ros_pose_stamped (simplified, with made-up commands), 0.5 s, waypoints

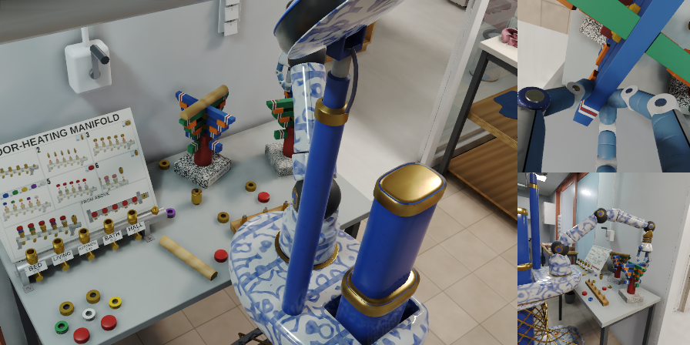R 521 -328 987, -3 -1 -100, 30 95 -2, 10, tips 0 -19 146, 4 9 142, -6 8 142. Base. Camera -596 801 1964, 56 -52 -64, -62 -78 9
pose: {position: {x: 0.5208, y: -0.3285, z: 0.9875}, orientation: {x: -0.151, y: -0.988, z: 0.008, w: 0.012}}
gripper: {position: 0.0099}
thumb: {thumb_x: 0.0000, thumb_y: -0.0192, thumb_z: 0.1459}
index: {index_x: 0.0043, index_y: 0.0086, index_z: 0.1417}
middle: {middle_x: -0.0056, middle_y: 0.0084, middle_z: 0.1422}
base: {forward: 0.0000, left: 0.0000, turn_left: 0.000}

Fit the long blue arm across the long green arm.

pose: {position: {x: 0.5208, y: -0.3285, z: 0.9881}, orientation: {x: -0.151, y: -0.988, z: 0.008, w: 0.012}}
gripper: {position: 0.0145}
thumb: {thumb_x: 0.0000, thumb_y: -0.0220, thumb_z: 0.1457}
index: {index_x: 0.0066, index_y: 0.0097, index_z: 0.1416}
middle: {middle_x: -0.0080, middle_y: 0.0096, middle_z: 0.1422}
base: {forward: 0.0000, left: -0.0001, turn_left: 0.000}
